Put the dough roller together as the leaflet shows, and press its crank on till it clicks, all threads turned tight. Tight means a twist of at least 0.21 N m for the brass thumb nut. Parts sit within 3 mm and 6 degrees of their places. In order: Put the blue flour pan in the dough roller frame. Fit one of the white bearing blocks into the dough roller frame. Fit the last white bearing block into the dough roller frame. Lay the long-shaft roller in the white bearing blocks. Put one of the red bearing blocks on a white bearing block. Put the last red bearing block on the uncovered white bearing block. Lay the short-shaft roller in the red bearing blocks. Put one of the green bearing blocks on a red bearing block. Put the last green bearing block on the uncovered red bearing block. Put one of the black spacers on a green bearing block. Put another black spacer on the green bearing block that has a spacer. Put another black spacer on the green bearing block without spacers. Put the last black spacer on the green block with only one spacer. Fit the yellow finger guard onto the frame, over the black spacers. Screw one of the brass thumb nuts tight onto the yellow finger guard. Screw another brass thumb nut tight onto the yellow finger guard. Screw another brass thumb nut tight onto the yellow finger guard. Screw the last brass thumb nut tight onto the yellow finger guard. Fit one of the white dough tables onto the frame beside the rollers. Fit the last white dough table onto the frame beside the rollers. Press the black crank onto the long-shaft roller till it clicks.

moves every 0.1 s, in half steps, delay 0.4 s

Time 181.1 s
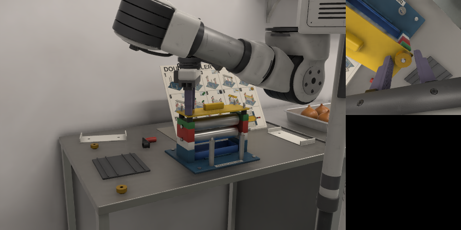C514 R513559485501600500483500401037e489495399

hold
R500502500
hold
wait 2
R500500500500504500463
R500500500500506500500
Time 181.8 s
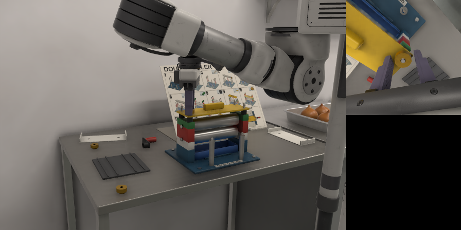C514 R513559485501600500485500401037e489494399

R500500500500506500500
R500500500500514500500
R500500500500548500500
R500500500500586500500
R500500500500606500500e482546504
R500500500503610501500
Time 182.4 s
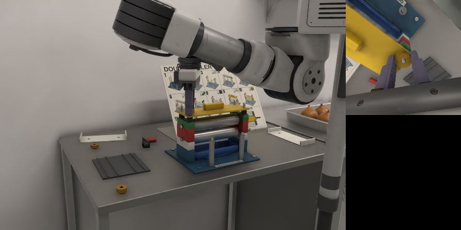C514 R513559486501600500481500402025e489495399

R499500498503610501500e489544504
R499500498502610499500
R499500498500610500500
R499500498500610500500e491540510
R499500498502610499500
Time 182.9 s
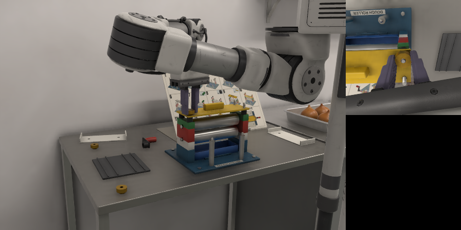C514 R513559486501600500416501446025e485505400

R499500498502610499500e501504497
R499500498503610501500e504494499
R499500498501610502500e499502498
R499498498501610502500e501494497
R499498498501610502500e500498500
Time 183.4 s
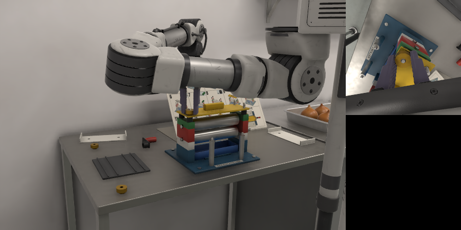C514 R513559486501600500409501542025e483516402

R499498498503610501500e504488494
R497498499503604501500e502496495
R497498499503566501500
R497498499500526500500
hold
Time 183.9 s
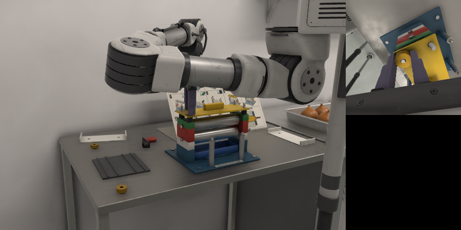C514 R513559486501600500485500599025e483515402

hold
R499498498501528502500
R499498498501556502500e498510501
R497498499500570500500e502486495
R498498501502566499500e505482496
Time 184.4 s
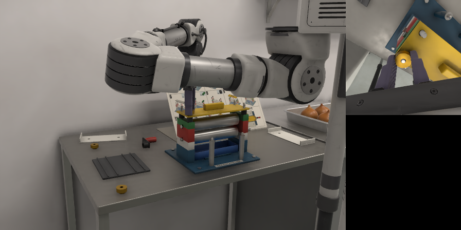C514 R513559486501600500525500597025e483515402

R499498498502544499500
hold
R499498498500506500500
hold
R499498498500508500500
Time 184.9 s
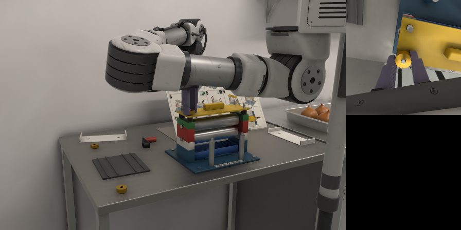C514 R513559486501600500565499576025e483515402

R499498498501532502500
R499498498501554502500e498514505
R499498498500544500500
R499500498500520500500
R499500498500506500500
hold
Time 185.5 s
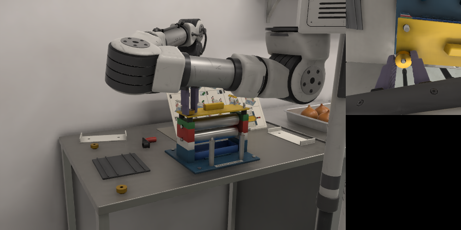C514 R513559486501600500573499568026e483516402

R499500498500502500519
hold
hold
hold
hold
hold
